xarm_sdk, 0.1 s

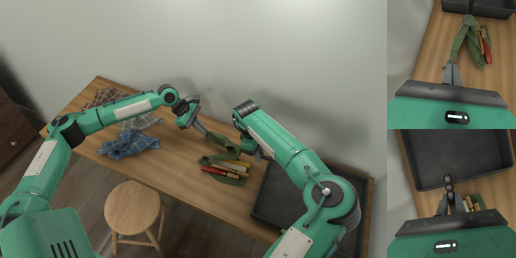R 685 -188 94, -3 -41 -91, -100 6 0, 18. L 715 51 70, 7 -68 -73, -100 -1 -8, 2. Base. Camera 133 -191 927, 53 26 -80, 44 -90 0
right.set_servo_cartesian([684.9, -188.0, 94.4, 179.9, -24.0, -93.5])
right.set_gripper_position(136)
left.set_servo_cartesian([714.8, 51.1, 70.5, -173.3, -43.1, -93.7])
left.set_gripper_position(16)
base.move(0.0, 0.0, 0.0)

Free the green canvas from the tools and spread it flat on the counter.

right.set_servo_cartesian([688.6, -198.3, 97.3, 180.0, -25.4, -94.0])
right.set_gripper_position(1)
left.set_servo_cartesian([722.6, 62.1, 74.5, -173.3, -42.2, -93.0])
left.set_gripper_position(0)
